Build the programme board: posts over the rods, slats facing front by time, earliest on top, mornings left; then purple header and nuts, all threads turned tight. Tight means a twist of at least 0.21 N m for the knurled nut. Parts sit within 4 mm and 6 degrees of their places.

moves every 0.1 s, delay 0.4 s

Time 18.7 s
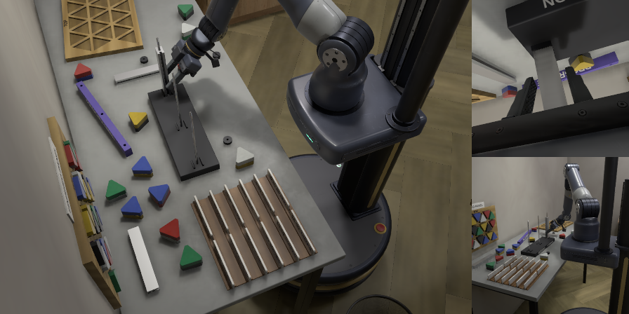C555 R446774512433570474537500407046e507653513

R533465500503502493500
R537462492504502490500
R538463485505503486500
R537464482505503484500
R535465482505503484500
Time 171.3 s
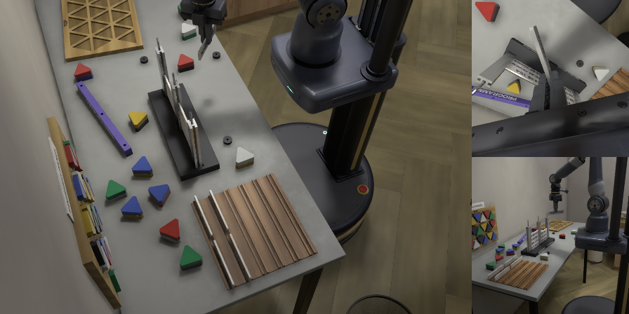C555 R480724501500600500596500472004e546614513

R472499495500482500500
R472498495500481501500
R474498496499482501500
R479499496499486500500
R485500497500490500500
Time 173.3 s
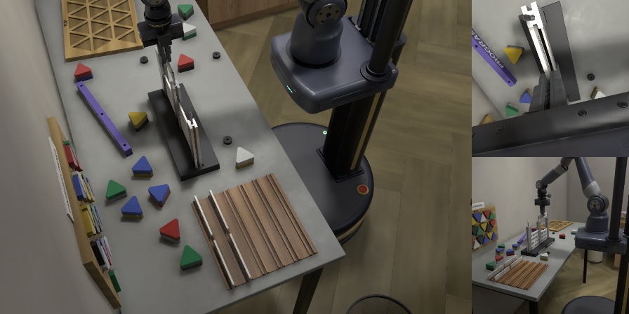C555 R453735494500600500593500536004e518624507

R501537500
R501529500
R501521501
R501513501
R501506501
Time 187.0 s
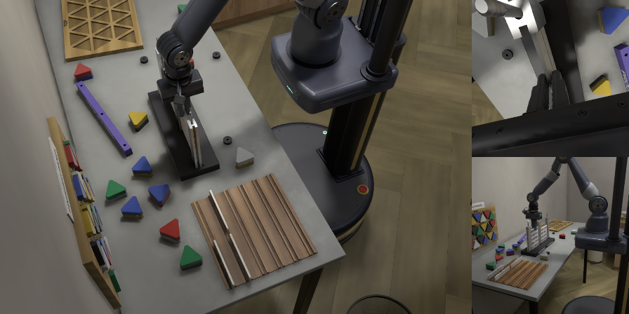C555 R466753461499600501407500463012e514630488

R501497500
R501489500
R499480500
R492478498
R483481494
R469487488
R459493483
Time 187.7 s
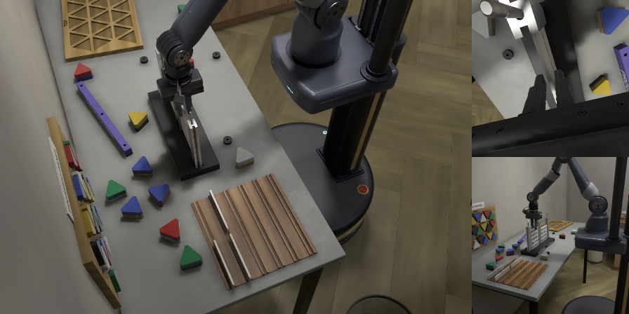C555 R466751461499600501407500463016e515630489

R459498480
R468500478
R488505473
R506510466
R519514461
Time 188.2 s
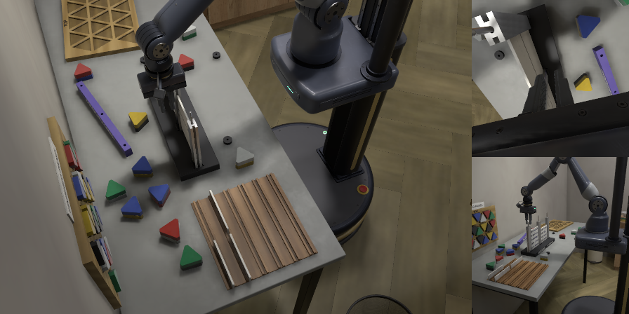C555 R453743456500600501407500463016e511632488

R525516459499499500500
R527516459
R528517458500500500503
R527517458500500500500
R527517459
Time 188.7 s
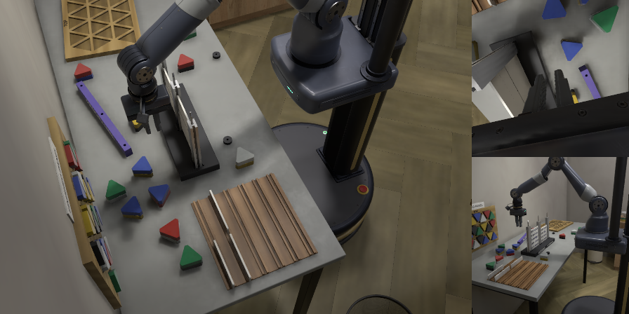C555 R448747439500600501407500464016e506641478

R527516459
R527516458
R527516458499499500500
R526516460
R527517459
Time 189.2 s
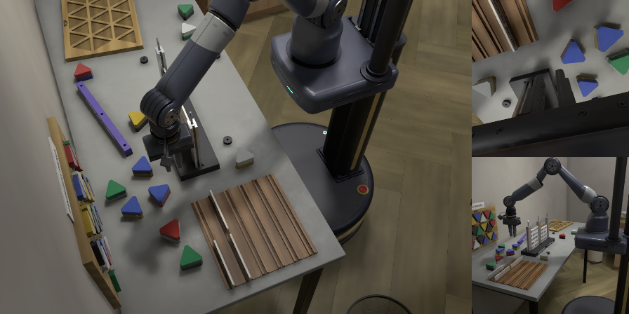C555 R462756416500600501407500463019e510648464

R526516459
R526516459
R526516459
R525516461500499500500
R523515465
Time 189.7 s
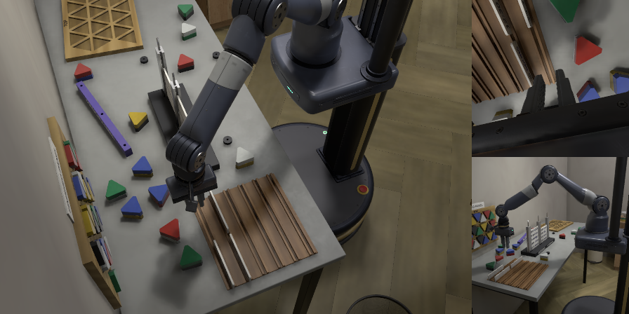C555 R477766392500600500407500462019e516660450

R516516476
R509515487
R503510496
R501503500
R500499501
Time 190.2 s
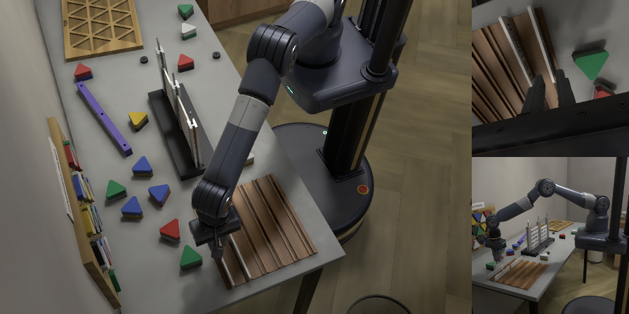C555 R490775370500600501408500461019e523677437

hold
R500500501
R500507501
R500515501499500500500
R500519502
R500517502
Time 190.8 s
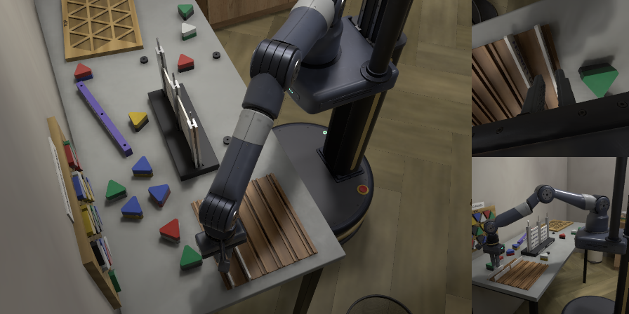C555 R492780366500600500408500461019e524683435

R500510501
hold
hold
R501499501500500500481
hold
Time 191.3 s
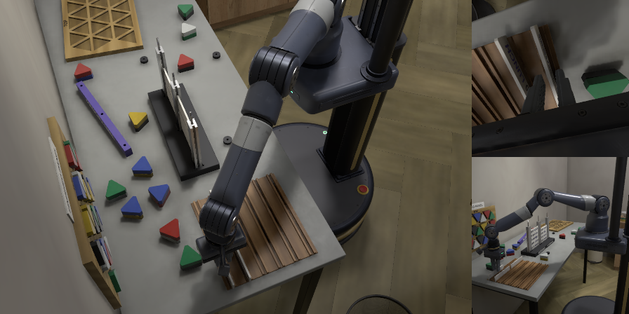C555 R492787366500600500408500461019e523688434

hold
R500498502
hold
hold
hold
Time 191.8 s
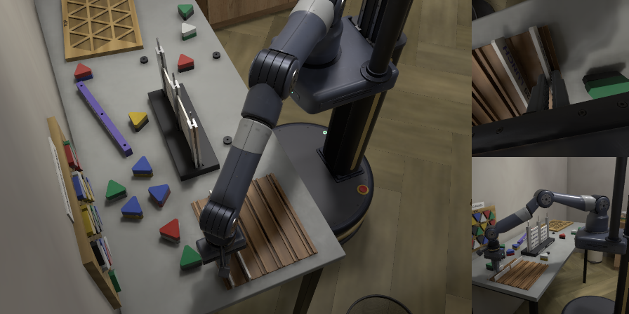C555 R492789366500600500408500461005e523690434

R501488501
R500475501
R499461504500497501500
R497453508500494500500
R495454513500489500500
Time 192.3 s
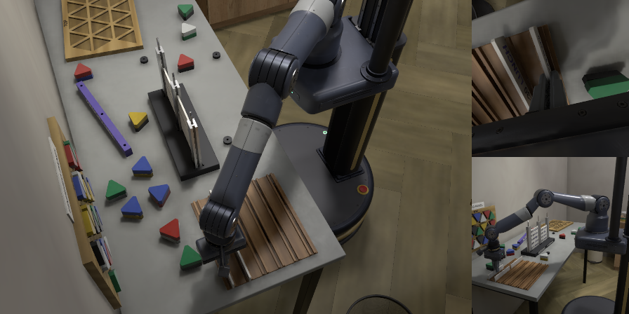C555 R492788366500600500408500461004e523689434

R493461518500484500500
R493466520500482500500
R492466521500481500500
R492467522500481500500
R492467521500482500500
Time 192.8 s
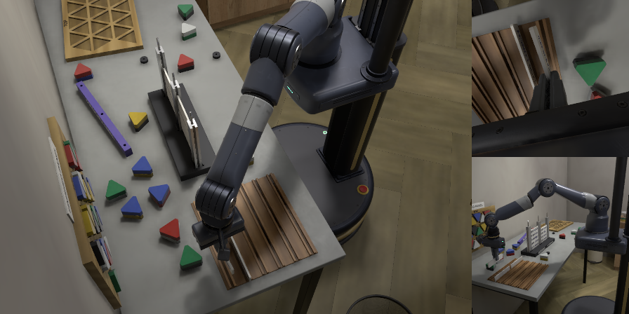C555 R490769369499600499412499453004e524673438

R492466521500482500500
R491466522500481500500
R491466522500481500500
R492466521501481500500
R492465521500481500500
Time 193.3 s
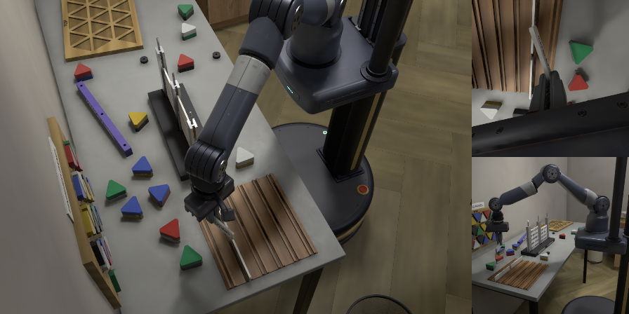C555 R486751380499600499433499425004e523656448

R492467522500482499500
R491467522500481500500
R492469522500481500500
R492471524500481500500
R491473525500481500500
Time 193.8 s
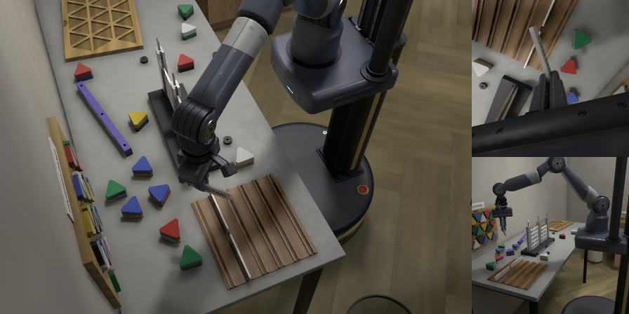C555 R481733391500600499464499407004e524643458

R492477526500481500500
R492479527500481500500
R492482529500481500500
R491485530500481500500
R492488531500482500500
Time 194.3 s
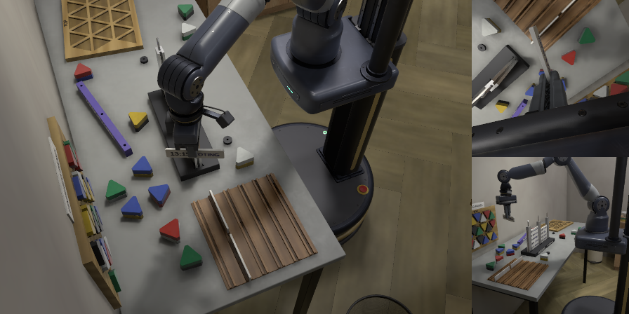C555 R477717404500600499499499400004e525634469

R491490533500481500500
R492493534500481500500
R492495535500481500500
R492497536500481501500
R492500536500481501500
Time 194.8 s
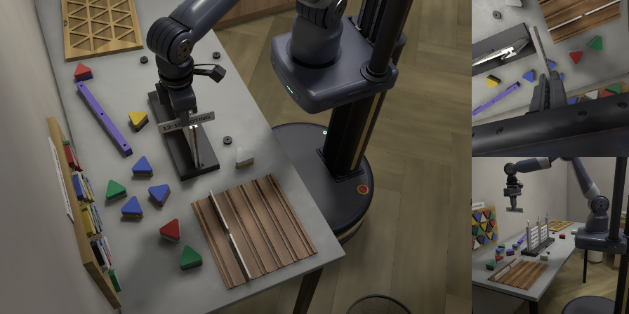C555 R472708419501600499534499406004e527627479

R492501536500481500500
R492501536500481500500
R492503535500482500500
R492504535500481500500
R492504533500481501500
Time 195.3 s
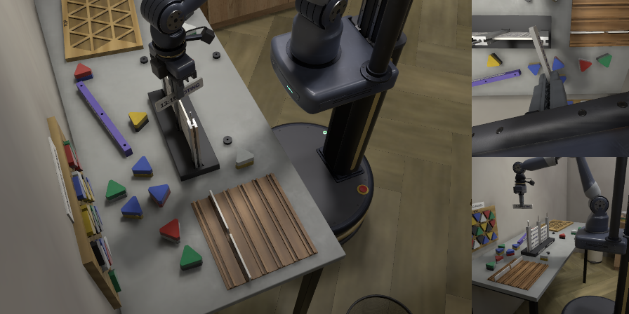C555 R468706437500600499565499424004e529622490

R492505533500481501500
R492507532500482500500
R492507532500482500500
R491508531500481501500
R492509530500481501500
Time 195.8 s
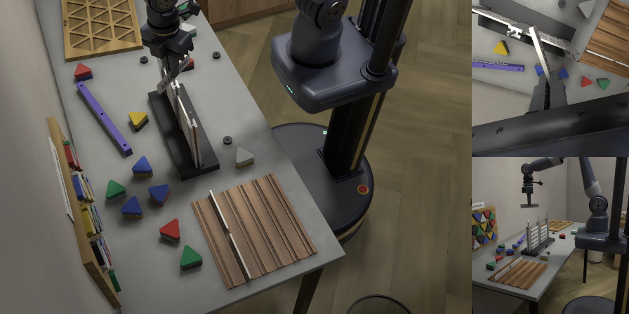C555 R463708456500600499588499452004e530619498

R492510529501481500500
R492511529501481500500
R492512529500481500500
R492512529499481501500
R492512529500481501500
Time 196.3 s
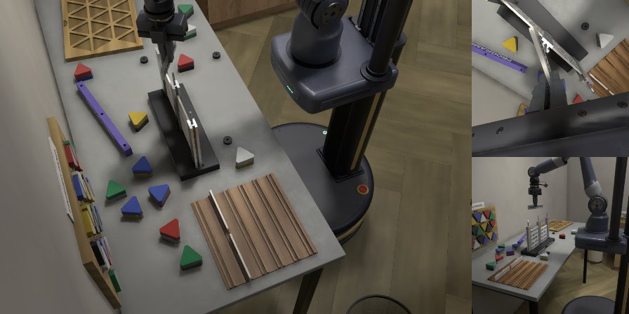C555 R459713473500600499599500485004e529619503

R492511527500482500500
R494509522500486500500
R496506516500490500500
R499503508501494500500
R500501503
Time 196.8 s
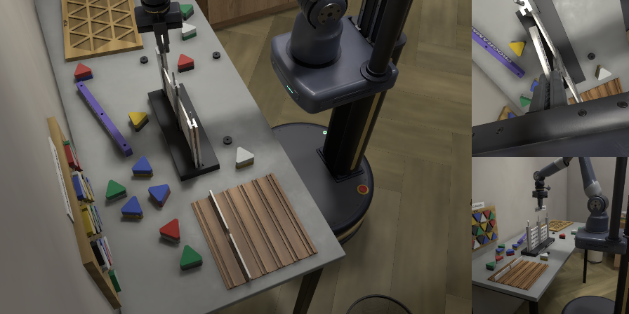C555 R454720489500600500598500521004e525620507

hold
hold
hold
hold
hold
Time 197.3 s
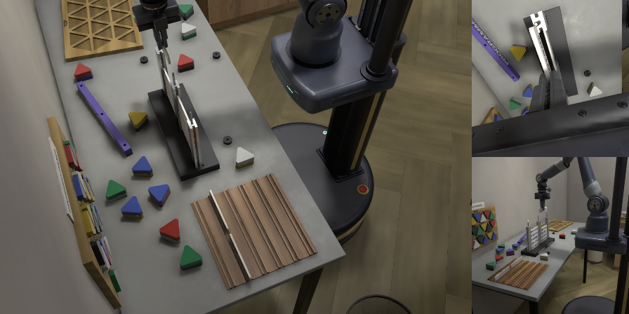C555 R452723496501600500593499537004e523621509

R501500500
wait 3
R503509497499500501500
R504519495
R503526497
R502529499
R501524500
R500518501
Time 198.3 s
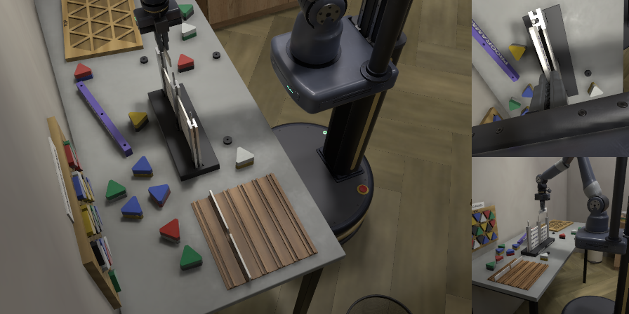C555 R453726494500600500593500537004e523621509

R500518501
R501523501
R501527501
R501528501
R501522501
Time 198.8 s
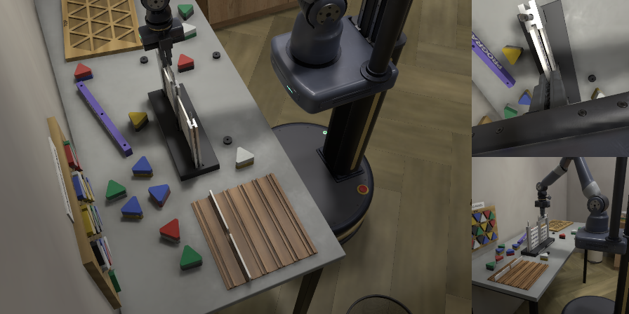C555 R453739494500600499593500537004e516624507

R501515500501500500500
R501507500
hold
hold
R501500501499500500512
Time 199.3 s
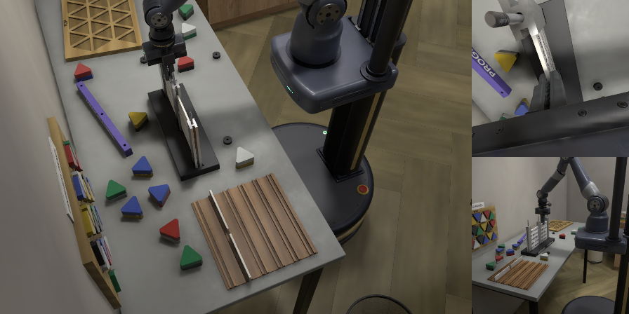C555 R453752494500600499593500537004e508630505

hold
hold
hold
hold
hold
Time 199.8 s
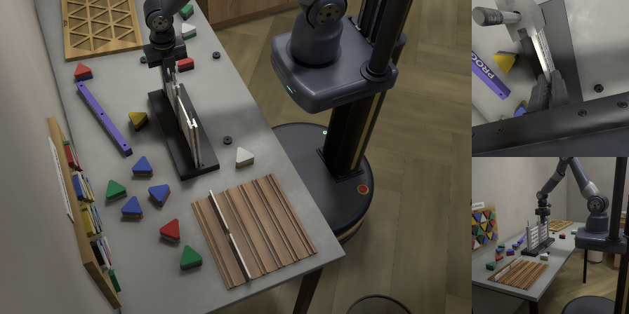C555 R453753494500600500593500537012e507630505

R500497500
R500488500
R502479501
R510478505
R520481509
R534488514
R545493517
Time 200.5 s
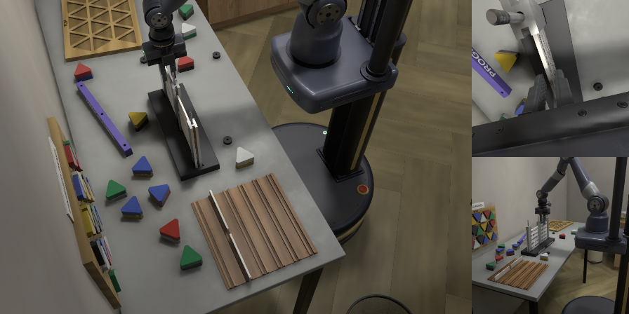C555 R453750494500600500593500537016e508629505

R548496513
R543498503
R536503484
R529508466
R522510455
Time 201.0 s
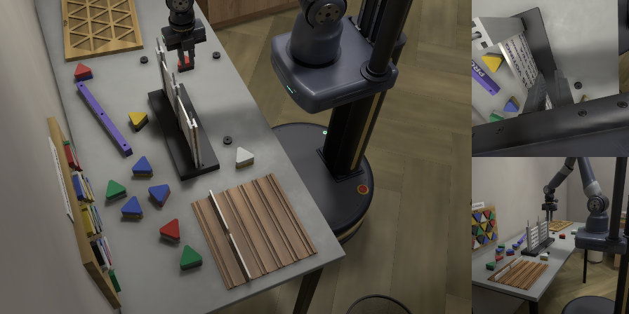C555 R470743500499600500593501537016e522621509

R518511452
R516511449
R515511448
R514511449
R513512448500499499503
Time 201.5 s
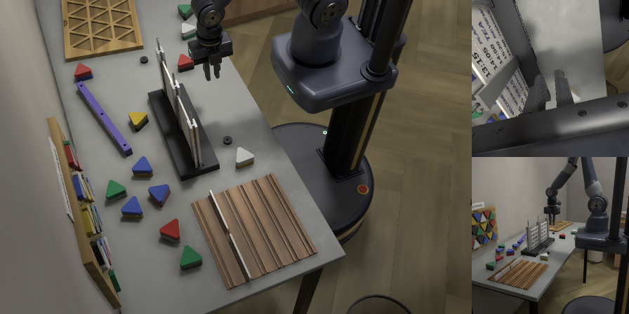C555 R486746485499600500593501537016e531618505

R512513447
R510514447
R507516448
R504517449
R500520449
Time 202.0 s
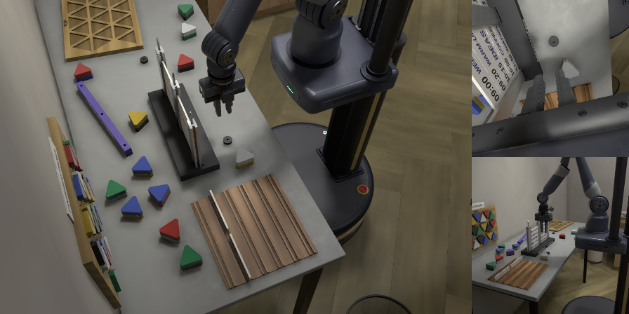C555 R493752457500600501593500538019e528622489

R496522450
R492524452499499500500
R490524453
R489525454
R490524458
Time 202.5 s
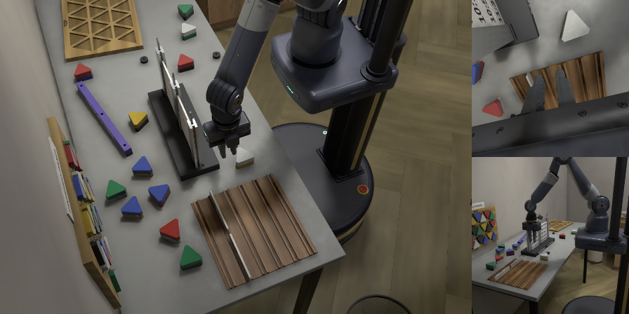C555 R496762429500600501593500538019e525633470

R492522472
R496519485
R499511495
hold
hold
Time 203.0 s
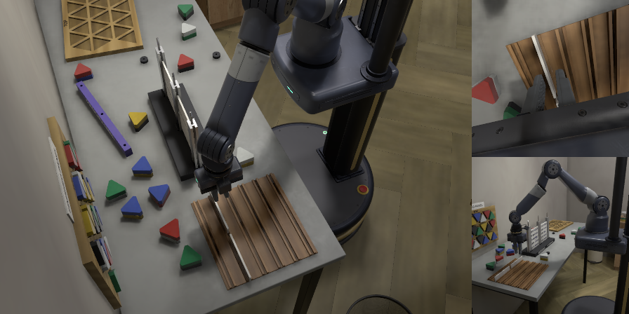C555 R490775404500600500592500538019e520652453

hold
hold
hold
R499499502
hold
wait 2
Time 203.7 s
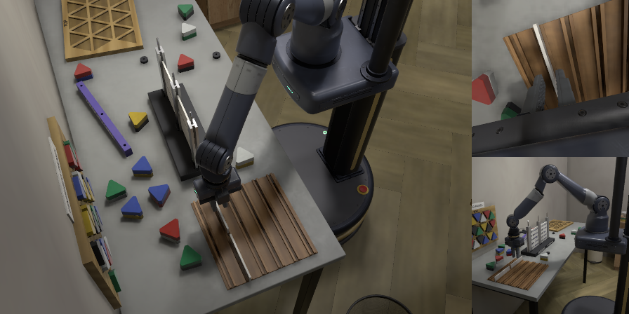C555 R489780402500600500592500538019e519658449

R501508501
R501517501
R500520500
R500517501
R501510501
hold
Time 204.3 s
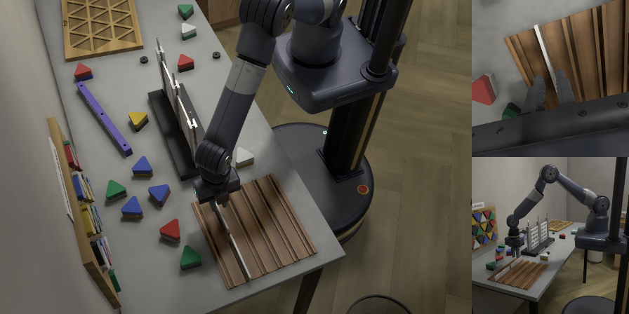C555 R489781402500600500592500538019e519658449

R500499501
R500499502500500501481
hold
hold
hold
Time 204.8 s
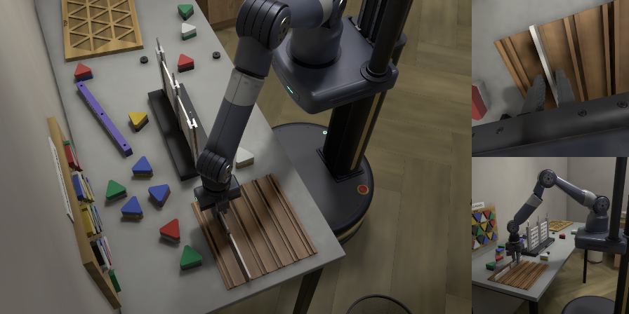C555 R489789402500600500592500538019e517664446

hold
hold
hold
hold
R500487501
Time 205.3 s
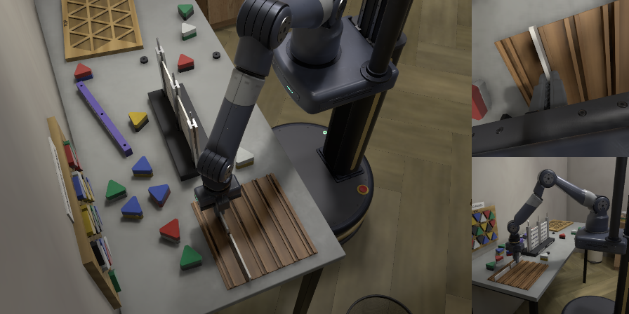C555 R489789402499600500592501538004e517664446

R501474501
R503461504499503500500
R506455509500507499500
R510456516500512499500
R514463522500516500500
R515469524501518500500
R515469525501519500500
